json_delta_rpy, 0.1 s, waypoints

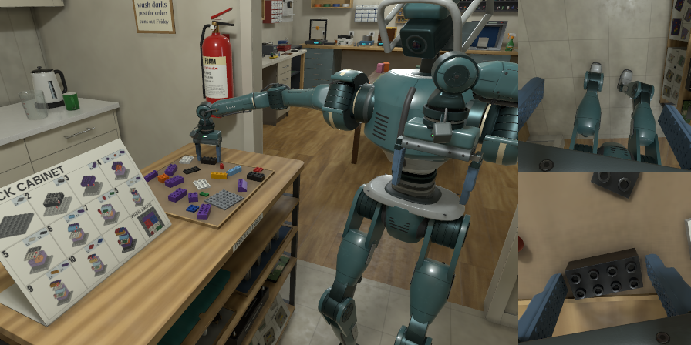R 128 -776 29, 0 0 -100, 42 -91 0, 76. L 392 140 302, 0 0 -100, 0 -100 0, 110. Base. Camera 1041 277 613, -69 -59 -43, -64 77 -1

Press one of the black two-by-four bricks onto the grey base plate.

{"right": {"position": {"x": 0.1, "y": 0.0, "z": -1.4}}, "left": {"position": {"x": 0.5, "y": 0.1, "z": -0.3}}}
